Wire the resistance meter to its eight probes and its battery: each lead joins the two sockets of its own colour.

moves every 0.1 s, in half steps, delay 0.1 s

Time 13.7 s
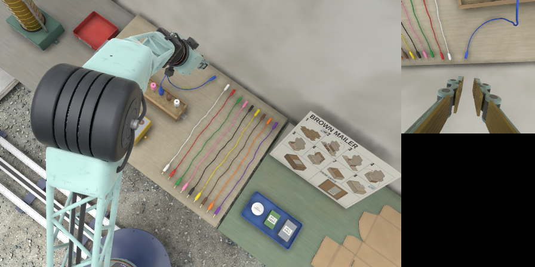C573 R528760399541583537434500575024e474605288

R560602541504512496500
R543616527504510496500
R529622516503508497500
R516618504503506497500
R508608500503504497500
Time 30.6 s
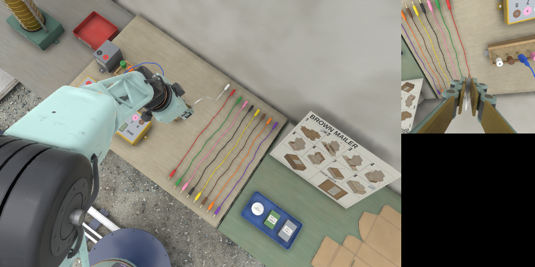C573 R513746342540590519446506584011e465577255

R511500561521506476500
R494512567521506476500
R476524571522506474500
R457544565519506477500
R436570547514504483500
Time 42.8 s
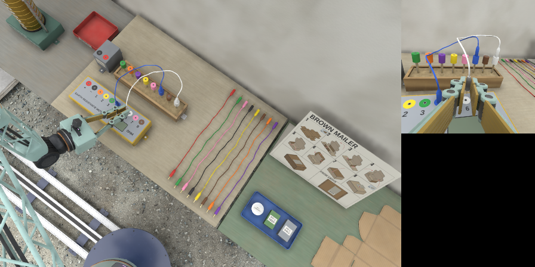C573 R448793353571536561565500424011e386644306

R501500499
hold
hold
hold
hold
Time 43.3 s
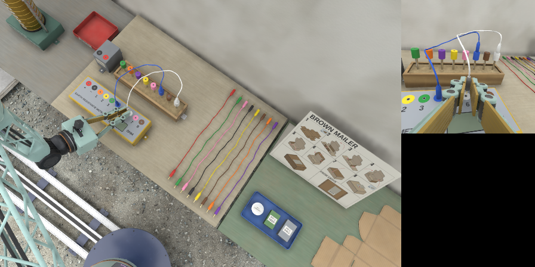C573 R448795352570537561565500424011e386645307

R500506500
R499512499
R499518499
R500520500
R500524500
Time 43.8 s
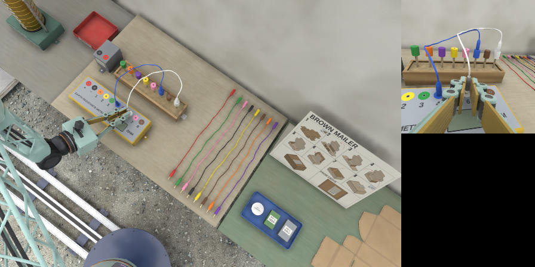C573 R448797352570537561565500424011e386647308

R500524500
R500522500
R500520500
R501514501497500503500
hold
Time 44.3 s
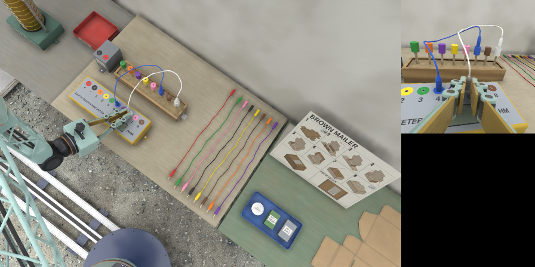C573 R448801352571535561565500424010e384653310

R504504504
R509494508
R507490507
hold
hold
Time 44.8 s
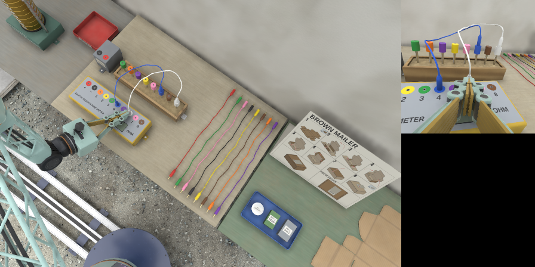C573 R447800352570537561565500424000e384651309

hold
R500500500
hold
hold
hold
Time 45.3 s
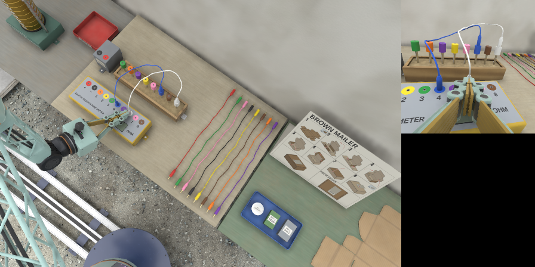C573 R447800352570538561565500424000e384651309

R500500500
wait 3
R500500500500500500512
R503500503
R506502506
hold
hold
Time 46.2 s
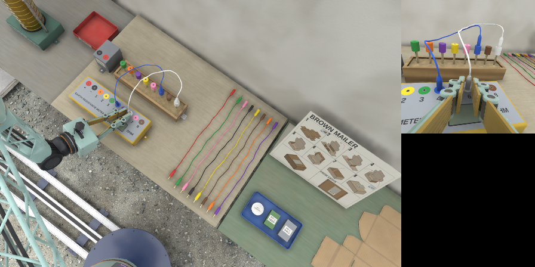C573 R448800352570538560565500424018e385651309

R499498499
hold
hold
R497498497
R490494490
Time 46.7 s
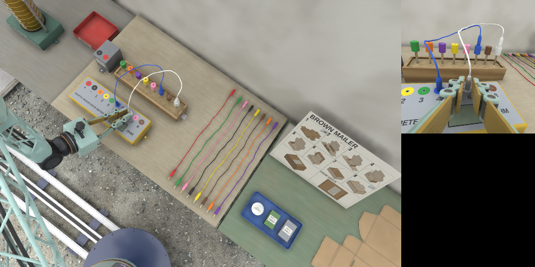C573 R448800352570538560565500424018e385651309

R480490481
R465482470
R455472457500504500506
R456458441503520503500
R469452434504538504500
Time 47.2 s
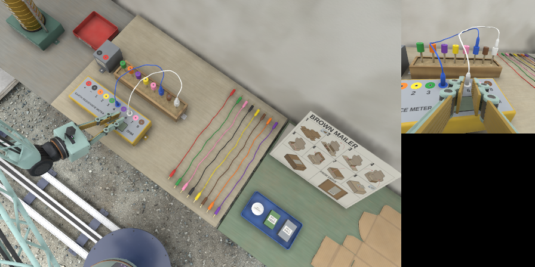C573 R440796345571538560564501423018e378647303

R497452436507556507500
R524458443507566510500
R549468452509576511500
R559476456510586513500
R566484463509590514500
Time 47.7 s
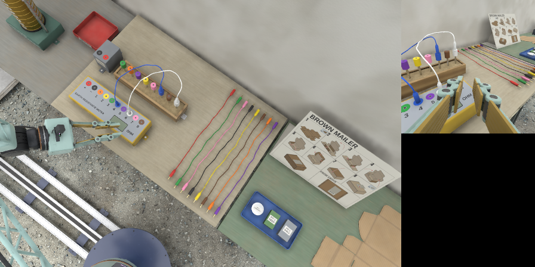C573 R444785330589541520517511402024e376634295

R569490466510592515500
R569494469510588513500
R567498473510584513500
R566498475509578511500
R567498476509574511500
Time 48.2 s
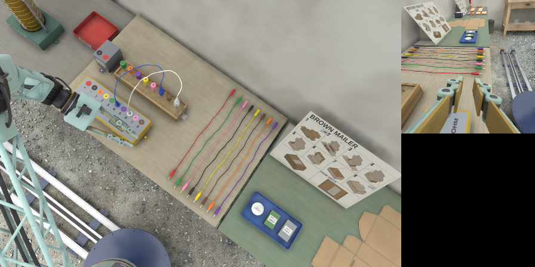C573 R460783321575553459444518419024e407631306

R565500476509572511500
R565502473509570511500
R565504473509568511500
R563504472507566510500
R562508470509562508500
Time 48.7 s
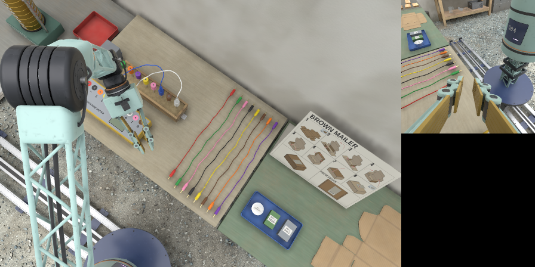C573 R476783314533563429406515469024e444630311

R560512469509560508500
R559516468509560511500
R560524466509560511500
R559532465507558510500
R556542462509556508500
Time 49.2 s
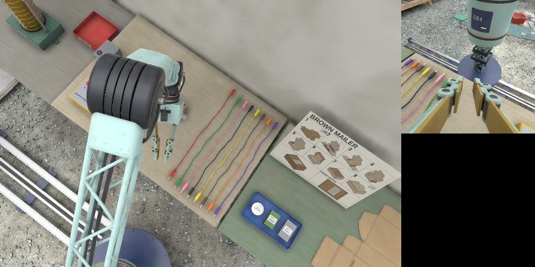C573 R491787306488569428403507523024e481629307

R556562459509554508500
R551578458507548507500
R536578468504530504500
R517558480
R504530493
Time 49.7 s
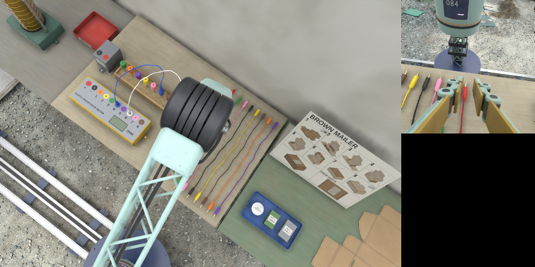C573 R503804297458569442419500559024e513638300

R501510499503496497500
hold
hold
R499514501501496499500
R499528501501494499500
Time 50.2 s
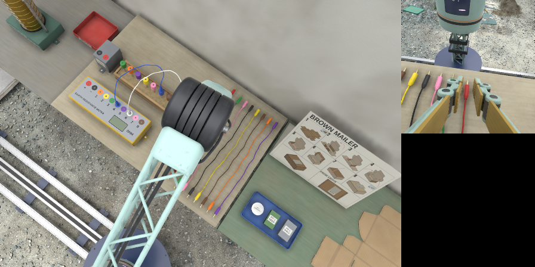C573 R503807296459571442418500557024e514640300

R499536501
R500534500
R501526501
R501518501
hold
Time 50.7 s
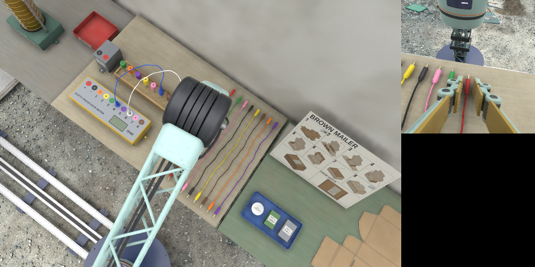C573 R503815296461571441417500555024e514646304

hold
hold
R499500499501500499476
hold
hold
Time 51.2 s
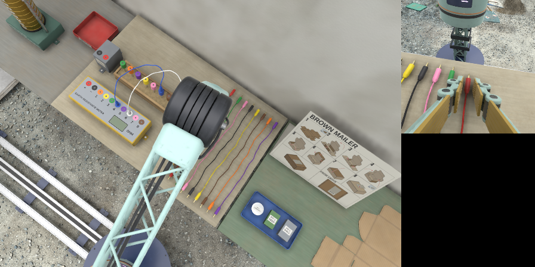C573 R503815296461571442417500555024e515647304

R501500501
hold
hold
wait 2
R502470504
R506436508
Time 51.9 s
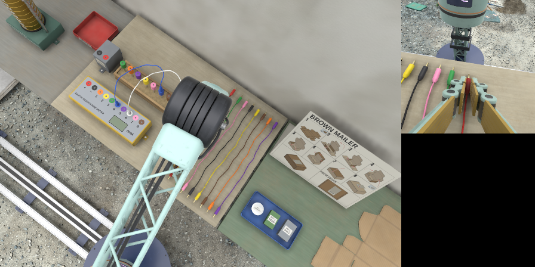C573 R503815296461572442417500555011e514646304

R510406518506500497500
R515396531508500494500
R521390550510500493500
R527392565510500493500
R530394576511500491500
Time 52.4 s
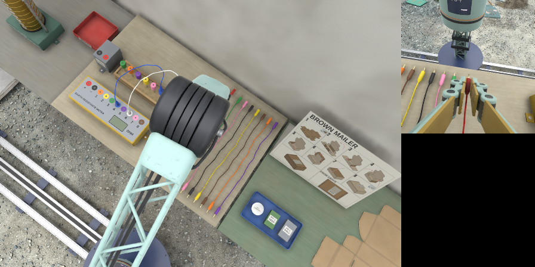C573 R506793303465577447417500556011e509626294

R533398581515500490500
R534402586520500488500
R534408588520500488500
R534414594521500487500
R536424598522500485500
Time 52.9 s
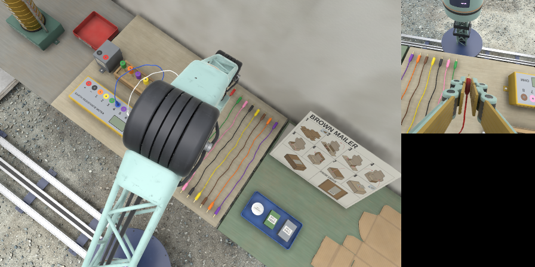C573 R515767323473587459417500556011e501610283

R537434602524502484500
R538444608525502483500
R538456611528500482500
R536466612529500481500
R526476617529500481500
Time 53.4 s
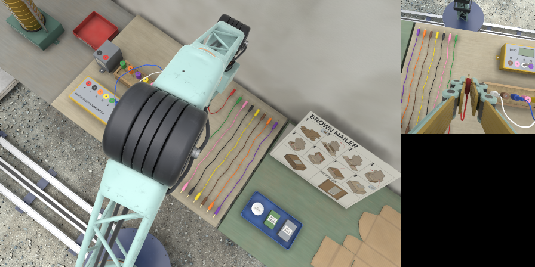C573 R525750350485596476417501556011e496604280

R510480620529500481500
R481486621531500480500
R456486613531502480500
R429488603532500478500
R410492594532500481500
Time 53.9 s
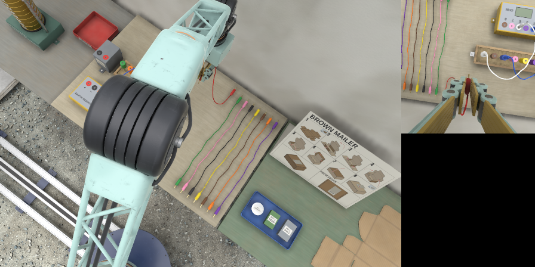C573 R525744379500600498418501557011e488604283

R393496583532500481500
R385498573531500482500
R380500565529500484500
R378498563529500484500
R377500562527498484500
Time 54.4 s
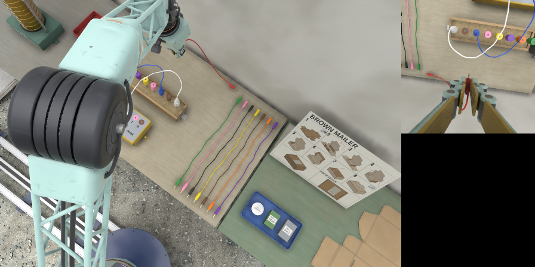C573 R499743400517596522418502558011e467598283

R377504562525498485500
R377506562525498485500
R375508558524500487500
R372510552524500487500
R371516545521498487500
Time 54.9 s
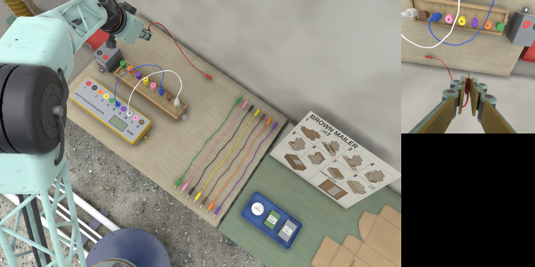C573 R469743415530586541418501558011e445599286

R368524528521498487500
R367532511520500488500
R374546487518500490500
R386564466514498491500
R410586461511498494500
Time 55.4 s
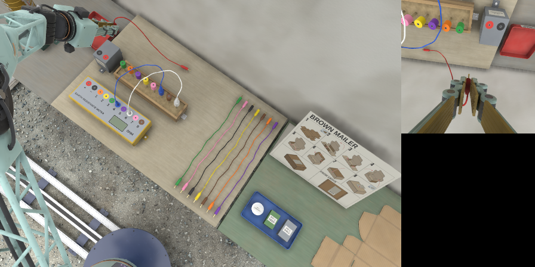C573 R436750421539574554419501558011e421607291

R433602466
R461612482503500500500
R480606489
R493592496
R497572497
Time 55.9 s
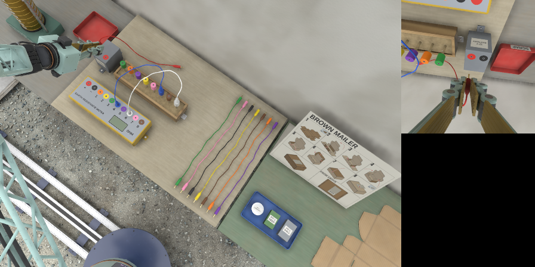C573 R420775414542569559419500558011e406621299

R499538499
R499514499
hold
hold
R501500501
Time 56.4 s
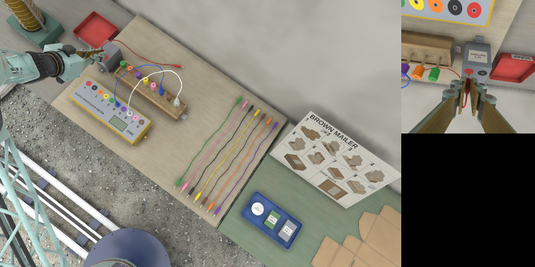C573 R419785414541570559418500558011e405627303

hold
hold
R501498501
hold
hold
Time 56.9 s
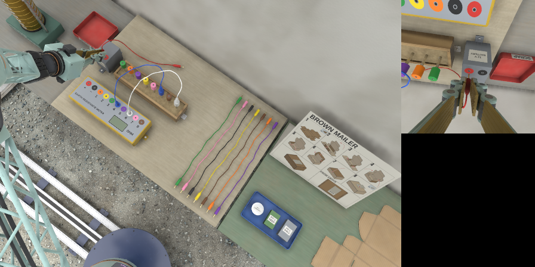C573 R420785414541570559418500558011e405627303

hold
R501508499
R500516497
R500522497
R499522499
R500524500
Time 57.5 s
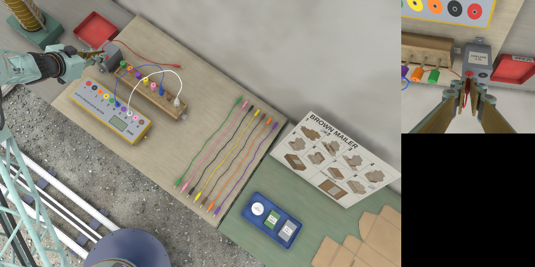C573 R420787414541570559418500558011e405628304

R500524500
R500526500
R500526500
R501526501496500502500
R500516500
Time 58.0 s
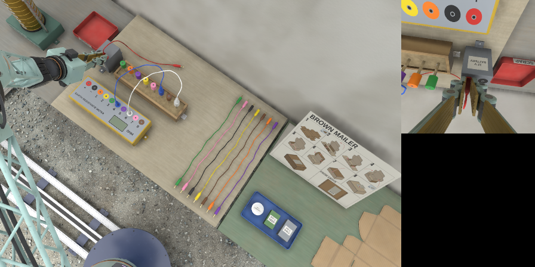C573 R420791414542568560418499558011e403632306

R500508500
R500498500
R501496499
hold
hold
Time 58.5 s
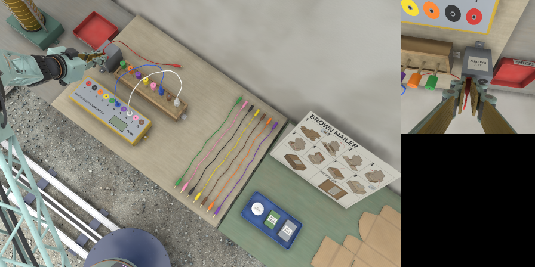C573 R420791414541570558418500558011e404631305

R500498500500500500510
R500498500500500500507
hold
R499498499
R494492492
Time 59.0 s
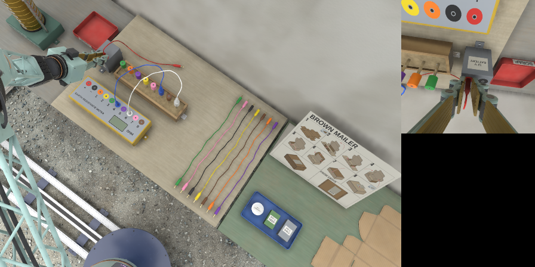C573 R420791414541570559418500557021e405631305

R488480483
R478464471
R475452462500502500506
R481434459497506500500
R498416468497510500500
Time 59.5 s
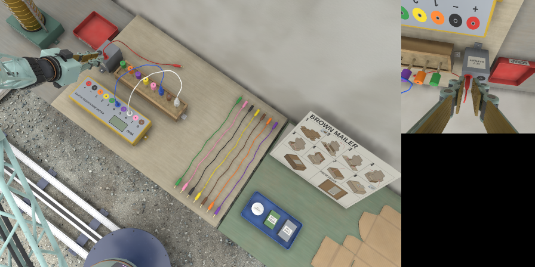C573 R416784408541570559418499557018e402625300

R524402484496514504500
R550398503494520506500
R574404518496526507500
R588420526496530507500
R602442532496532507500
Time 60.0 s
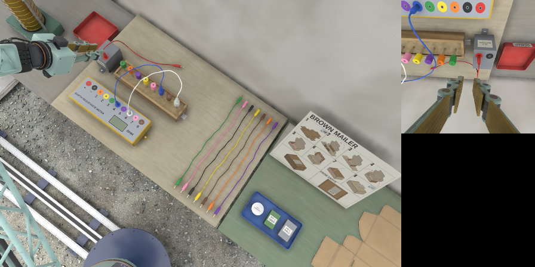C573 R424760405545573552426497568024e409609289

R612464536495532509500
R618486539496532507500
R620498540496534507500
R620508540496536507500
R621516539496536507500
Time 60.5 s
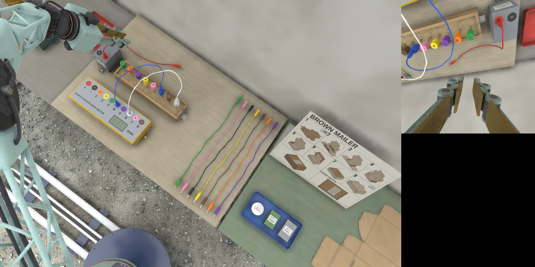C573 R452752414551579534449496586024e425611295

R618528536497534506500
R612540536499534507500
R605556532499532507500
R598572528500532506500
R584590520499530504500
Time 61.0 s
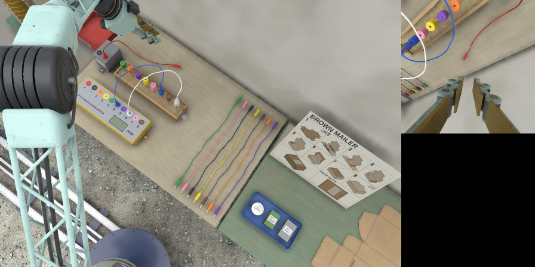C573 R481760423551585513479498598024e442628310

R568604513499528504500
R550614506500524503500
R535616501500520503500
R521614498500514503500
R515606495501510501500
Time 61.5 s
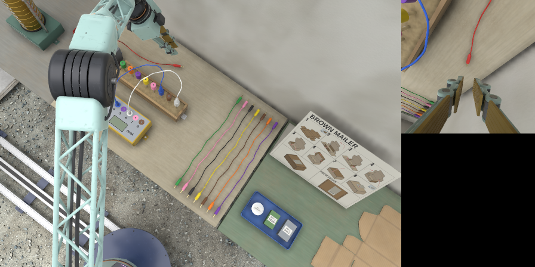C573 R498786426548588498504500600024e453655324

R508586494503506500500
R504562496
R503534497
hold
hold
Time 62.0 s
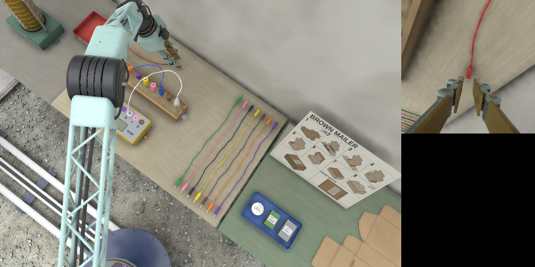C573 R500806425547588495510500600024e455669329

R499498501
hold
hold
R499514501500504500500
R497530500500510500500
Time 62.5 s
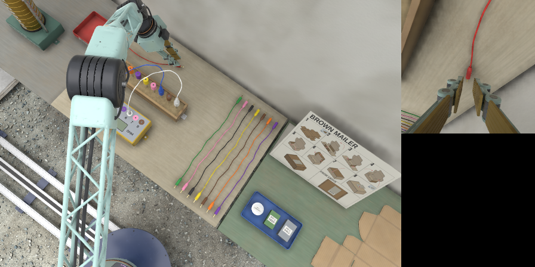C573 R500806425547588496510500600024e455668329

R499540501
R500536500
R499524501500500500500
R499518499
R500508500
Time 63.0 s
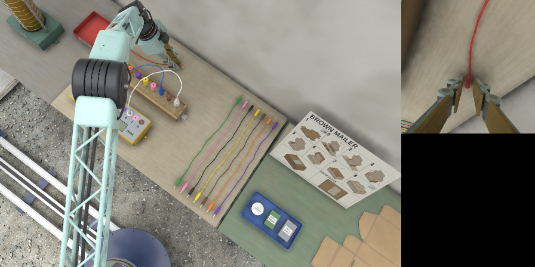C573 R500815425546588493514501599024e455676331

hold
R500500500
R500500500500500500476
R500500500
hold
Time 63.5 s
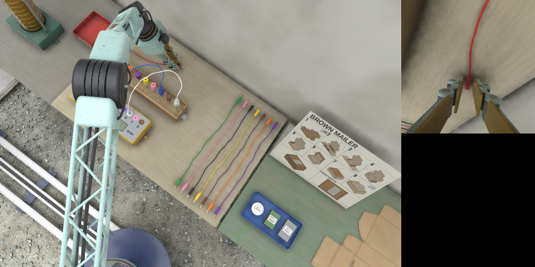C573 R500815425546588493514500599017e455677331

hold
hold
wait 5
R499500499
hold
hold
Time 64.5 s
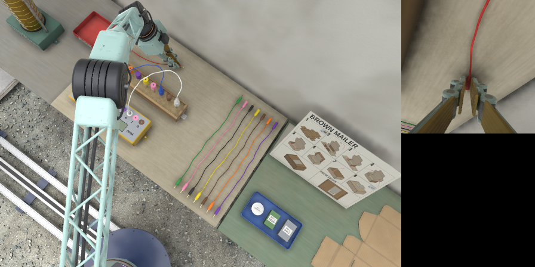C573 R500815425546588493514500599011e455677331

hold
R500472497
R498442496497498500500
R490410493486486495500
R486404492469472486500
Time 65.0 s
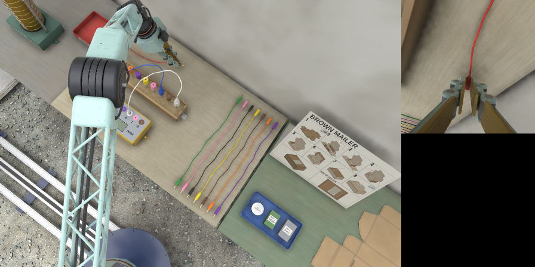C573 R499807424547588493512501599011e455672330

R477398489453460477500
R474396489444452471500
R471398486439448469500
R471404486437446467500
R469412484438446466500
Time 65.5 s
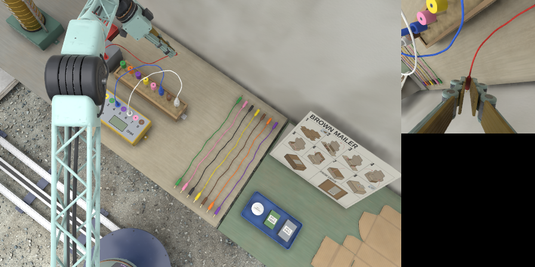C573 R493781421566573482476543587011e443669329

R461420480438446466500
R453428477440444467500
R447436474439444469500
R443444470439446469500
R440450470440446470500
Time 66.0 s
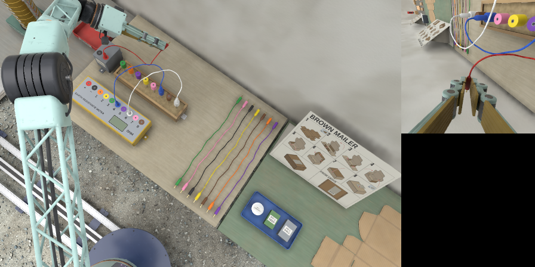C573 R482762416589544492461585535011e425662325

R436456469439448472500
R434460470440448473500
R434468473440450473500
R433470472440450473500
R433472474440448476500
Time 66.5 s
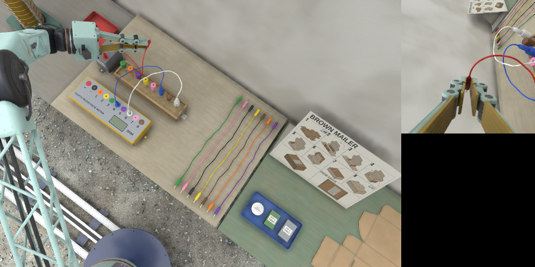C573 R466752408595523521484594470011e409646315

R432474473440448476500
R430476475440448476500
R426480476440448476500
R425482475440448476500
R420484473440448476500
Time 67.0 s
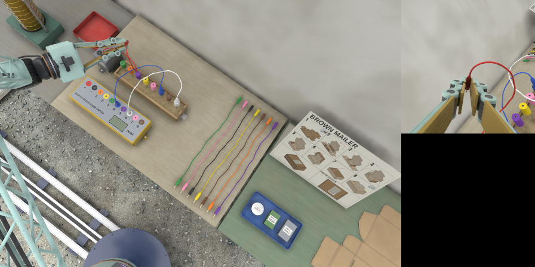C573 R447745402581522554530563429011e400628302

R413490469440448476500
R406496465442448477500
R402506458443450479500
R400514451446454481500
R401528444459466488500
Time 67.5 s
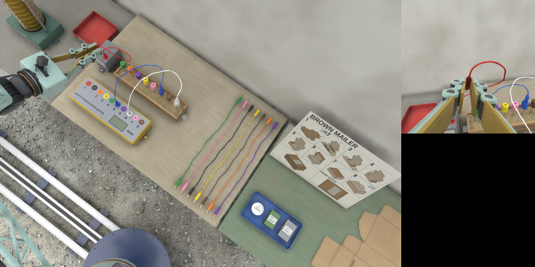C573 R423745393558538572573514433011e397609285

R407540438474480495500
R411562440
R422578445
R438600460
R458614474
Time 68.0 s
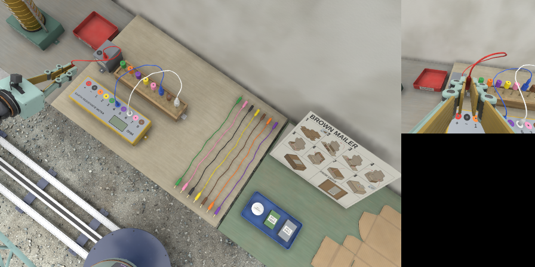C573 R401759378551546573582500443011e384608278

R476624491499500501500
R490624502
R505610518499498501500
R518592531
R526558542
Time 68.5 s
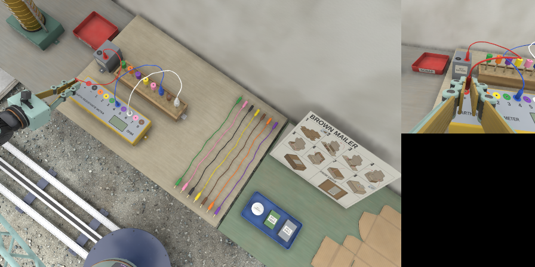C573 R397789378552546572581499442011e370633290

R529526545
R522504529
R509500511
hold
hold
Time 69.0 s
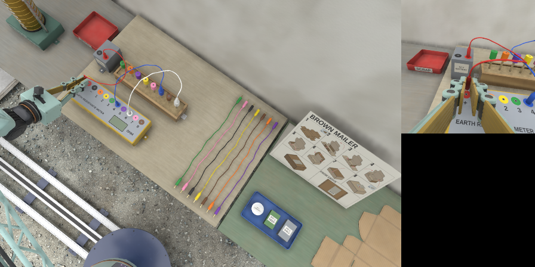C573 R402794385551547572582500443011e375640298

hold
hold
R501506501
R501512501
R501518501
R500522500
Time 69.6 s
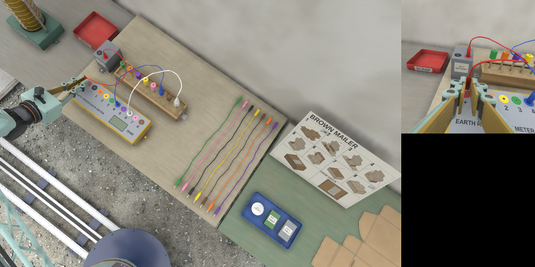C573 R402795385551547572582500442011e374641298

R500524500
R500524500
R500524500
R500524500
R500522500
